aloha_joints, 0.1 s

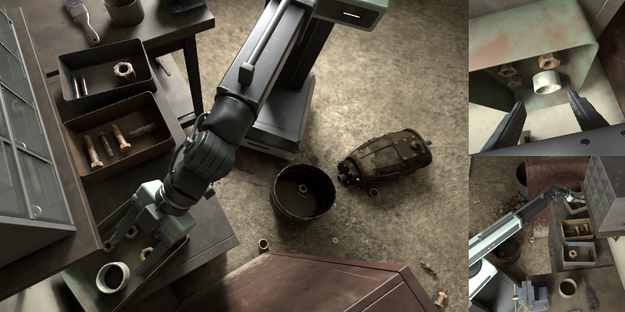R joints 8 219 -27 -39 34, 967 -207 979, 73 -40 -56, 48 88 0, 66. Torso joints 623. Camera 906 -47 1490, -35 -5 -93, -29 95 6
[0.143, 0.219, -0.479, -0.683, 0.590, 0.60, 0.623]

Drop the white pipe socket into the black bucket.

[0.153, 0.239, -0.459, -0.686, 0.570, 0.60, 0.621]
